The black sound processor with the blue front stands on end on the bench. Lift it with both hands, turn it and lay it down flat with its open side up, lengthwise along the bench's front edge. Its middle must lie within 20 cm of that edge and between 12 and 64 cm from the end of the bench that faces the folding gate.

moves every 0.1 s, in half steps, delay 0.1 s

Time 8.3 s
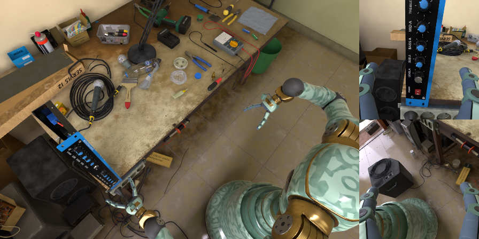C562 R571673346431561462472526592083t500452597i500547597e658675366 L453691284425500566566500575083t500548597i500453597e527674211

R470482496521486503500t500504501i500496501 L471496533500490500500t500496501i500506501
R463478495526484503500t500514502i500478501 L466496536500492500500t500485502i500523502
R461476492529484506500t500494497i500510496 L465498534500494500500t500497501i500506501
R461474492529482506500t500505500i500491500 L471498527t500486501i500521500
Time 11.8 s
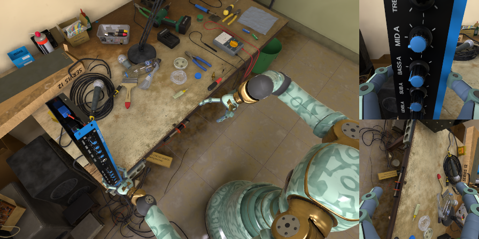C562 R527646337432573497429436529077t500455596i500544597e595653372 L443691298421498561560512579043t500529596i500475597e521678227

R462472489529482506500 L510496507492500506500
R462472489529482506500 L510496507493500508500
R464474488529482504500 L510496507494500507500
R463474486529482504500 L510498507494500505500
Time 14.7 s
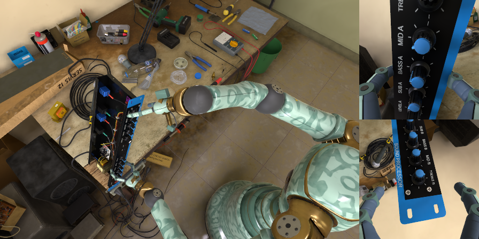C562 R475624324418555516451448430072t500458596i500541597e567625336 L449691304421496561556538574043t500529596i500475597e520678228

R480514505t500502500i500498500
R490508502t500508500i500485499
Rt500500499i500500499
R504500500t500509500i500486499
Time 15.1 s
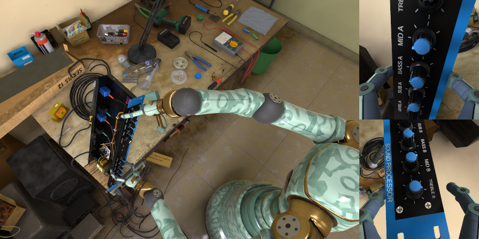C562 R470627325418555516451449429054t500465597i500530598e564626328 L449691304421496561556538574043t500529596i500475597e520678228

Rt500497499i500508499
Rt500497500i500496500
Rt500505500i500490498
Rt500523498i500467490
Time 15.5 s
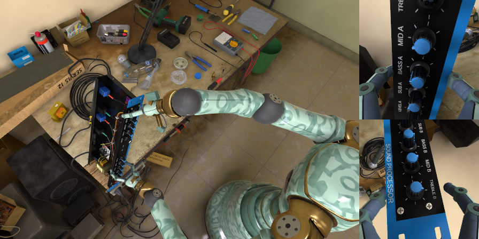C562 R470627325418555516451449429056t500463596i500530597e564626328 L449691304421496561556538574043t500529596i500475597e520678228

Rt500536491i500458477
Rt500537488i500457472
Rt500538486i500456470
Rt500538486
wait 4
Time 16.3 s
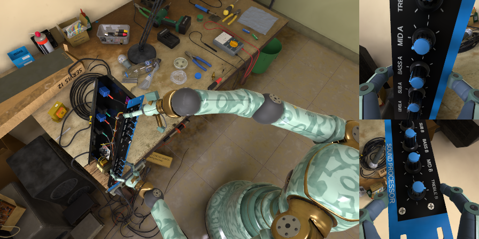C562 R470627325418555516451449430046t500468596i500525597e564626328 L449691304421496561556538574043t500529596i500475597e520678228

R509498500
R511498499
hold
hold
R506496499
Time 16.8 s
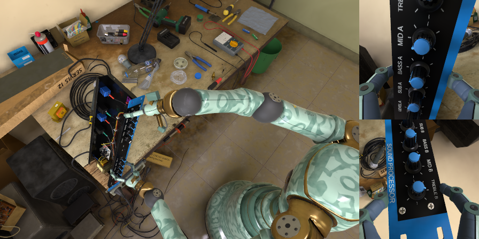C562 R471627325418555516451449430046t500468596i500525597e565626329 L449691304421496562556538574043t500529596i500475597e520678228

hold
R511498504499498503500 L503496501501500502500t500465487i500544468
R518500511495500504500 L506494504497500503500
R532502522493500508500 L511488506494498507500
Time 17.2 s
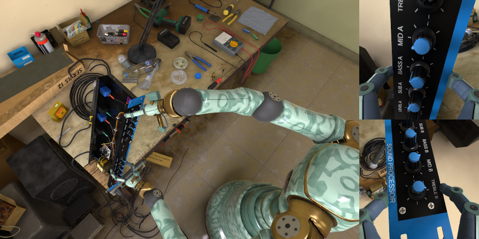C562 R471628325418555516452448430046t500468596i500525597e565626330 L449691304422495562556539573043t500530596i500475596e520678228

R544500533490500511500 L515480504492498510500
R558494544485500516500e537526593 L518462505487498515500
R565490549482498517500t500537485i500456468 L518448505483498517500
R563486550482498517500t500535486 L514440507484498518500t500460487i500540471
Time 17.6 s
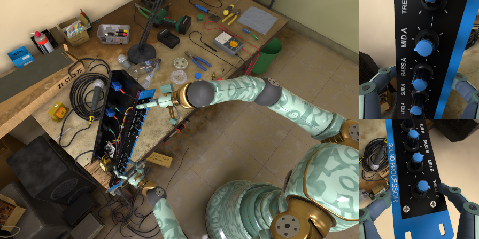C562 R480628333413549511456438435042t500471596i500524597e570632346 L452687306422495562552550569044t500535595i500480596e520676226

R555484547483500517500 L513440509484498518500t500458487i500538473
R543484535486500513500 L510450507489498514500
R530488521493500508500 L506464504493498510500
R518490509498498505500
